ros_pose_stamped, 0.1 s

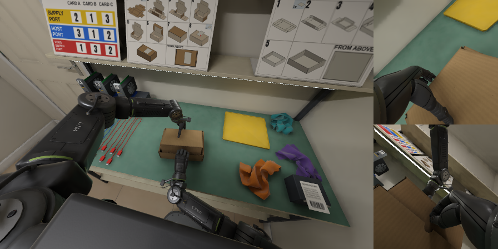R 425 122 99, 89 11 -44, 43 6 90, 0, tips 12 36 104, 17 42 103, 4 41 104, -10 40 102, -23 44 92. L 554 151 95, -39 -5 -92, -92 6 39, 81, tips 12 11 103, 18 -89 104, 3 -90 105, -11 -90 102, -23 -88 86. Base. Head 13 50. Camera 128 19 695, 63 15 -77, 23 -97 0
right_pose: {position: {x: 0.4254, y: 0.1217, z: 0.0985}, orientation: {x: 0.561, y: 0.636, z: 0.396, w: 0.352}}
right_gripper: {position: 0.0000}
right_thumb: {thumb_x: 0.0117, thumb_y: 0.0359, thumb_z: 0.1039}
right_index: {index_x: 0.0173, index_y: 0.0417, index_z: 0.1035}
right_middle: {middle_x: 0.0037, middle_y: 0.0405, middle_z: 0.1038}
right_ring: {ring_x: -0.0099, ring_y: 0.0403, ring_z: 0.1017}
right_little: {little_x: -0.0230, little_y: 0.0438, little_z: 0.0918}
left_pose: {position: {x: 0.5540, y: 0.1510, z: 0.0948}, orientation: {x: 0.674, y: -0.711, z: -0.119, w: 0.162}}
left_gripper: {position: 0.0806}
left_thumb: {thumb_x: 0.0124, thumb_y: 0.0111, thumb_z: 0.1027}
left_index: {index_x: 0.0177, index_y: -0.0892, index_z: 0.1042}
left_middle: {middle_x: 0.0035, middle_y: -0.0895, middle_z: 0.1054}
left_ring: {ring_x: -0.0108, ring_y: -0.0903, ring_z: 0.1022}
left_little: {little_x: -0.0235, little_y: -0.0879, little_z: 0.0855}
base: {forward: 0.0000, left: 0.0000, turn_left: 0.000}
head: {pan: 0.231, tilt: 0.871}

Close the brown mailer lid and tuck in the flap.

right_pose: {position: {x: 0.4089, y: 0.1186, z: 0.1074}, orientation: {x: 0.567, y: 0.640, z: 0.389, w: 0.343}}
right_thumb: {thumb_x: 0.0142, thumb_y: 0.0505, thumb_z: 0.0972}
right_index: {index_x: 0.0170, index_y: 0.0385, index_z: 0.1022}
right_middle: {middle_x: 0.0038, middle_y: 0.0393, middle_z: 0.1034}
right_ring: {ring_x: -0.0099, ring_y: 0.0411, ring_z: 0.1017}
right_little: {little_x: -0.0231, little_y: 0.0442, little_z: 0.0918}
left_pose: {position: {x: 0.5521, y: 0.1511, z: 0.0905}, orientation: {x: 0.677, y: -0.715, z: -0.102, w: 0.142}}
left_thumb: {thumb_x: 0.0138, thumb_y: 0.0086, thumb_z: 0.1037}
left_index: {index_x: 0.0182, index_y: -0.0891, index_z: 0.1041}
left_middle: {middle_x: 0.0035, middle_y: -0.0897, middle_z: 0.1053}
left_ring: {ring_x: -0.0110, ring_y: -0.0896, ring_z: 0.1020}
left_little: {little_x: -0.0241, little_y: -0.0883, little_z: 0.0852}
base: {forward: -0.0001, left: 0.0000, turn_left: 0.000}
head: {pan: 0.230, tilt: 0.870}
